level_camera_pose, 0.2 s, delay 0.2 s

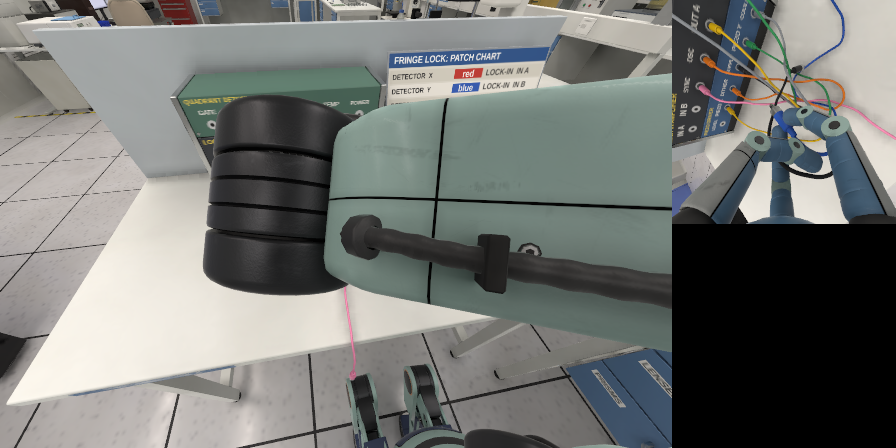R -25 268 247, -1 75 66, 3 66 -75, 19, tips 0 29 108, 11 1 145, -12 1 145. Base. Head -9 49. Camera 1276, 0 75 66, 100 0 0
R494567312499575566503566425019t500500500i500500500m500500500 B500500500 E500500

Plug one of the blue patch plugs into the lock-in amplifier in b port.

R473563322490570570511571430004t500500501i487498494m513498494 E499500
